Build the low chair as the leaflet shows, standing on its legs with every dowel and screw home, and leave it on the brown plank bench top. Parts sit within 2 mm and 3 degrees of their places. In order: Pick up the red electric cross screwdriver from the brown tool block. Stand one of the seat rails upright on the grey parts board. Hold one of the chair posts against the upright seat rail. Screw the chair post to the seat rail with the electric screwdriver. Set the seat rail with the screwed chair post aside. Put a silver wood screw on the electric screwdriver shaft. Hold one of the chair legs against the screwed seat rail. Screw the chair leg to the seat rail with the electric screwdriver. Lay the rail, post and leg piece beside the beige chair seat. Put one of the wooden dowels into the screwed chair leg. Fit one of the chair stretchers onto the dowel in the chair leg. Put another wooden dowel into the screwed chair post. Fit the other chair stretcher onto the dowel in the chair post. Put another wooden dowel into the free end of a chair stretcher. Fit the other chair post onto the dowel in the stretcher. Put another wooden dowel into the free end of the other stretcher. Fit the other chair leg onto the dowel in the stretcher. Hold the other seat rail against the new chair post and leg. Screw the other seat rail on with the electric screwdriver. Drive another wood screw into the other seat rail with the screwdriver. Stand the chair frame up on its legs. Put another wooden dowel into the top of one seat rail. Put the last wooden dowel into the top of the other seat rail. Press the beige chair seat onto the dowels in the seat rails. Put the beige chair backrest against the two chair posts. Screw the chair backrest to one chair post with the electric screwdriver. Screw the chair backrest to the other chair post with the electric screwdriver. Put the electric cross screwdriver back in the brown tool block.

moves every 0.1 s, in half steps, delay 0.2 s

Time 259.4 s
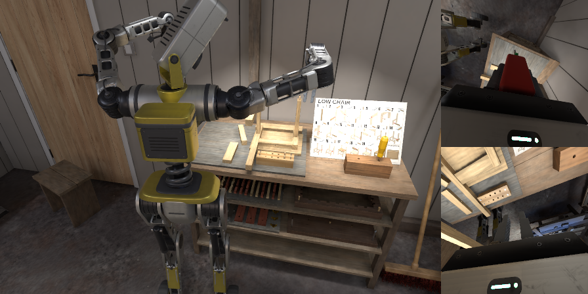C532 R591632548490596476592500461020e581581489 L437600587502600499508501600042e379559540

B443498531
R500500500 B442499531
B445499530
B453499526
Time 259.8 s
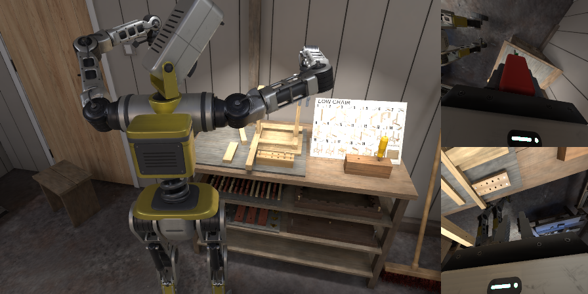C532 R582632536492597475595500469020e577581476 L425600561502600500499500600042e371559509

B464499520
B477499512
R503502503 B491500506
B500500512
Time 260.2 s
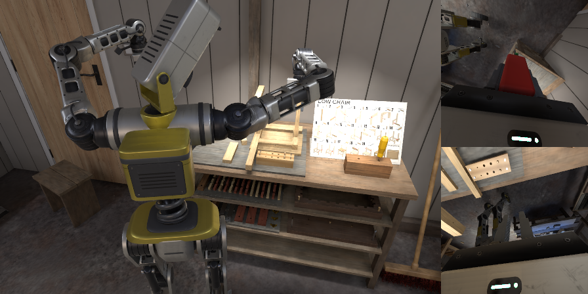C532 R575631525494597475597500476020e575581467 L417600539502600500492500600042e368559486

R500502503 B502500528
R496500502 B501500544
R494498501 B499500551
L497498497 B499500549
